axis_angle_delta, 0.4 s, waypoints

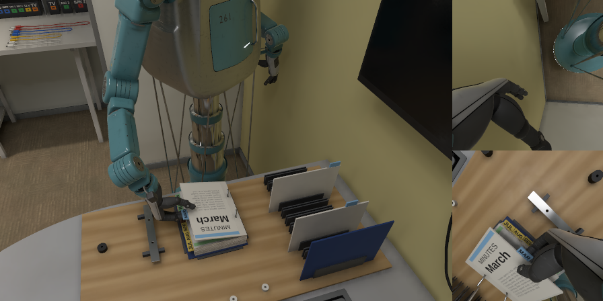R 272 -377 836, 53 75 -39, -21 -33 -92, 8, tips 16 34 124, 21 58 126, 5 58 126. L 15 318 888, -80 14 -59, -60 -29 74, 96, tips 15 12 123, 21 -106 124, 4 -106 125. Base. Camera 728 -795 1592, -47 59 -66, 77 63 2

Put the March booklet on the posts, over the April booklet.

right position: -0.2 -0.2 -0.2; rotation: -0.82 0.57 0.00 2.5; gripper: 0.9; thumb: 0.0 0.1 0.0; index: 0.0 0.1 0.0; middle: 0.0 0.1 0.0
left position: 0.0 0.0 0.0
base: 0.0 0.0 0.0
